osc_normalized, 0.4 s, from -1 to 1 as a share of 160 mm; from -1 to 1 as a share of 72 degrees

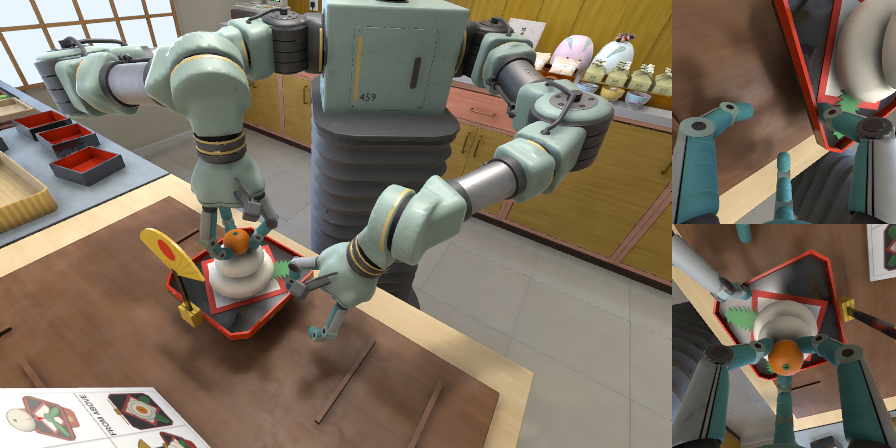R 426 -284 162, 1 0 -100, -4 -100 0, 32, tips 0 -21 145, 21 13 145, -23 14 145. L 474 -166 68, -23 -42 -88, -43 -77 47, 79, tips 0 48 146, 41 -23 146, -41 -24 146. Base. Camera 816 -183 515, -77 10 -63, 8 100 5

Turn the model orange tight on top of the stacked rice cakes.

[0.000, 0.000, 0.000, 0.000, 0.000, 0.000, 0.75, 0.000, 0.000, 0.000, 0.000, 0.000, 0.000, 0.000, 0.000, 0.000, 0.056, -0.039, -0.001, 0.001, 0.000, -0.012, -0.11, 0.000, -0.004, 0.006, 0.000, 0.000, 0.000, 0.000, 0.000, 0.000, 0.000, 0.000, 0.000]
